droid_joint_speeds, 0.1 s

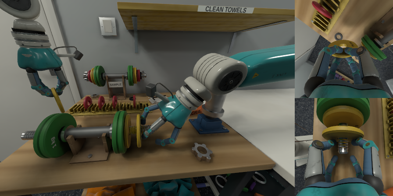R joints 57 56 -74 126 -126 46 -41, 381 -89 48, 24 57 -79, 67 -69 -29, 52, tips 0 -33 123, 33 0 123, 0 33 123, -33 0 123. L joints 82 47 -72 92 -97 89 -44, 520 189 145, 12 7 -99, -25 -96 -10, 11, tips 0 12 121, 12 0 122, 0 -12 122, -12 0 122. Torso joints 425. Base. Head -14 24. Camera 167 -23 252, 89 -22 -40, -25 -97 0

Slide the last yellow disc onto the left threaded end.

[0.04, -0.22, 0.01, -0.08, -0.07, 0.12, 0.11, 0.59, 0.000, 0.000, 0.000, 0.000, 0.000, 0.000, 0.000, 0.000, 0.000, 0.000, 0.000, 0.000, -0.16, 0.25, 0.03, -0.12, 0.49, 0.17, -1.86, 1.00, 0.000, 0.000, 0.000, 0.000, 0.000, 0.000, 0.000, 0.000, 0.000, 0.000, 0.000, 0.000, 0.000, 0.000, 0.000, 0.00, 0.00, 0.00]
